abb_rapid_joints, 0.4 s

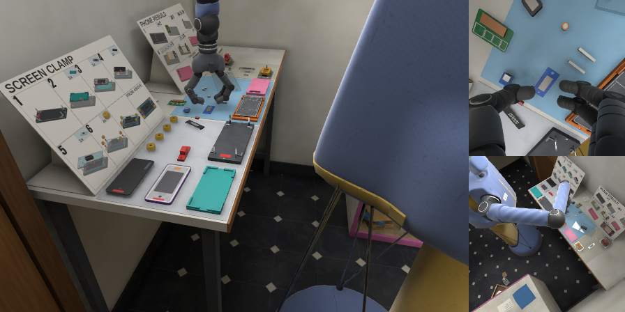R joints 103 23 -114 110 -68 5 -67, 689 -36 893, 0 1 -100, -47 -88 -1, 38, tips 0 -31 159, 15 29 160, -15 29 160. Torso joints 691. Base. Camera -85 649 1366, 57 -60 -56, -72 -69 0
MoveAbsJ [103.2,23.4,-113.5,109.9,-68.4,5.1,-67.0], vmax, fine, tool0;
g_MoveTo 37.8;
Set_thumb [0.0,-31.0,158.8];
Set_index [15.2,29.4,160.5];
Set_middle [-15.2,29.1,159.7];
Set_torso [691.0];
Set_base [0.0,0.0,0.0];

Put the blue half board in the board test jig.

MoveAbsJ [102.7,23.5,-112.1,109.8,-70.2,5.0,-50.5], vmax, fine, tool0;
g_MoveTo 38.3;
Set_thumb [0.0,-30.9,158.8];
Set_index [15.2,29.9,160.5];
Set_middle [-15.2,29.4,159.8];
